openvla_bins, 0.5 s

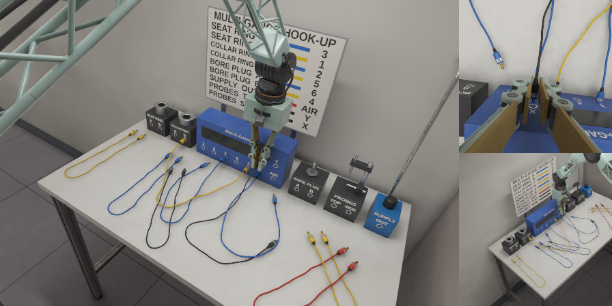R 97 30 1012, -7 78 62, -85 -37 37, 11. Base. Camera 754, 8 -78 -62

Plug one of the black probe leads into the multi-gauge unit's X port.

136 120 139 128 128 128 0 128 128 128
